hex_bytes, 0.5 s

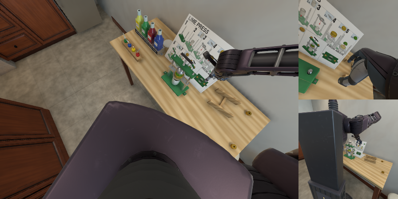R 313 442 261, -9 100 -1, 88 8 47, 35, tips 13 7 104, 13 72 105, 5 37 63, -9 34 56, -18 33 50. Base. Camera 682, 0 95 31, 100 0 0

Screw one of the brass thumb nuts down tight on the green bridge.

378B21A0F78B8FEA1E914800800800800800800800800800800800800800800800800800800
